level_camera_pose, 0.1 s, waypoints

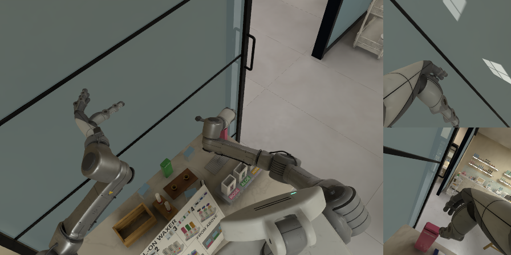R 66 1256 906, 4 95 30, 64 -26 72, 42, tips 14 22 134, 26 80 136, 7 79 136, -11 44 71. L -329 710 616, 34 8 94, 94 1 -34, 104, tips 9 10 133, 25 -112 135, 7 -113 135, -11 -113 131. Base. Camera 1438, -7 82 57, 100 8 0
R516814477504595530564474572042t500500500i500500500m500500500r500500500 L418677404534508594594501466104t500500500i500500500m500500500r500500500 B500500500

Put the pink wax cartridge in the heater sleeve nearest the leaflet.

R516814477504595531564474572042t500499500i500499499r500500499
